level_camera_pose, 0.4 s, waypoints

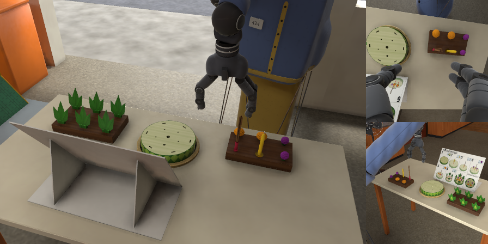R 136 501 746, 9 99 8, 97 -7 -24, 118, tips 0 -73 177, 15 67 178, -15 67 178. Base. Camera 1542, 1 60 80, 100 -2 0
R534625437509599508597493476118t500500500i500500500m500500500 B500500500

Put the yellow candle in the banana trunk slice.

R553637439514597520599485503088t500513500i500480500m500480500
